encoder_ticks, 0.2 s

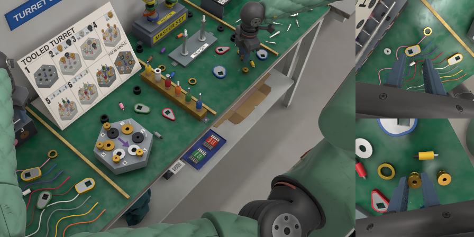R joints 113 62 -121 124 -87 75 -13, 629 -315 34, 0 0 -100, -95 33 0, 22. L joints 121 63 -114 92 104 -93 -28, 785 512 232, 0 0 -100, -82 -57 0, 29. Torso joints 449. Base. Camera -23 643 1198, 42 -40 -82, -67 -74 2
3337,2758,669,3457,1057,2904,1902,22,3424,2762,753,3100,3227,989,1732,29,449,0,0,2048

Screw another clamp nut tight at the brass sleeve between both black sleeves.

3351,2731,693,3459,1088,2923,1794,0,3424,2762,753,3100,3227,990,1732,29,450,0,0,2048
